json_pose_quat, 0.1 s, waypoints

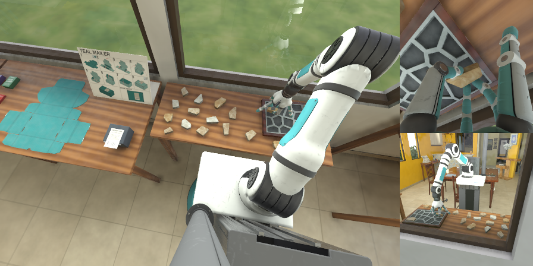R 577 -163 78, 1 1 -100, 100 0 1, 27, tips 0 -23 146, 98 -32 141, 12 17 145, -11 18 146, -100 -32 140. Base. Camera 1 196 894, 38 7 -92, 17 -98 0
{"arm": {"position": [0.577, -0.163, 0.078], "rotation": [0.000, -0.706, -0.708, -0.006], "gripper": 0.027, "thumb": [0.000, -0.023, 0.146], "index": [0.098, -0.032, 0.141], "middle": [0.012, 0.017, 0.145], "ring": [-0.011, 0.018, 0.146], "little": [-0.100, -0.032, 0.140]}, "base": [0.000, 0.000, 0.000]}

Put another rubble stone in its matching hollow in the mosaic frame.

{"arm": {"position": [0.546, -0.219, 0.079], "rotation": [0.000, -0.684, -0.729, 0.000], "gripper": 0.013, "thumb": [0.000, -0.007, 0.137], "index": [0.101, -0.033, 0.139], "middle": [0.008, 0.005, 0.139], "ring": [-0.007, 0.003, 0.139], "little": [-0.100, -0.032, 0.141]}, "base": [0.000, 0.000, 0.001]}
